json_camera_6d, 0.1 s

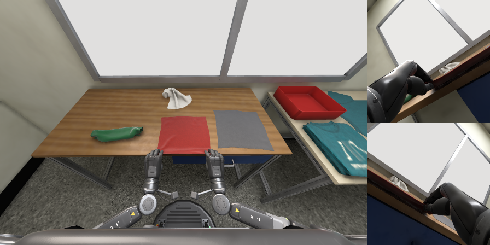R 121 157 626, -4 -31 95, -2 -95 -31, 0, tips 15 42 126, 23 51 126, 4 50 126, -13 47 122, -28 49 109. L -116 157 626, 3 -31 95, -2 95 31, 0, tips 13 -41 125, 19 -52 126, 3 -48 126, -13 -47 122, -27 -49 110. Base. Head 0 49. Camera 1445, 0 -66 -75
{"right": {"position": [0.121, 0.157, 0.626], "rotation": [-0.999, 0.031, -0.029, -0.020, -0.951, -0.309], "gripper": 0.000, "thumb": [0.015, 0.042, 0.126], "index": [0.023, 0.051, 0.126], "middle": [0.004, 0.050, 0.126], "ring": [-0.013, 0.047, 0.122], "little": [-0.028, 0.049, 0.109]}, "left": {"position": [-0.116, 0.157, 0.626], "rotation": [0.999, 0.027, -0.022, -0.018, 0.950, 0.313], "gripper": 0.000, "thumb": [0.013, -0.041, 0.125], "index": [0.019, -0.052, 0.126], "middle": [0.003, -0.048, 0.126], "ring": [-0.013, -0.047, 0.122], "little": [-0.027, -0.049, 0.110]}, "base": [0.000, 0.000, 0.000], "head": [-0.001, 0.849]}

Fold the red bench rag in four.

{"right": {"position": [0.122, 0.135, 0.619], "rotation": [-0.999, 0.022, -0.026, -0.015, -0.974, -0.227], "gripper": 0.000, "thumb": [0.018, 0.068, 0.115], "index": [0.019, 0.035, 0.119], "middle": [0.005, 0.042, 0.122], "ring": [-0.013, 0.047, 0.122], "little": [-0.028, 0.049, 0.109]}, "left": {"position": [-0.118, 0.135, 0.618], "rotation": [1.000, 0.023, -0.012, -0.020, 0.974, 0.226], "gripper": 0.000, "thumb": [0.017, -0.064, 0.115], "index": [0.019, -0.037, 0.120], "middle": [0.005, -0.041, 0.122], "ring": [-0.013, -0.047, 0.122], "little": [-0.027, -0.049, 0.110]}, "base": [0.000, 0.000, 0.000], "head": [-0.001, 0.848]}
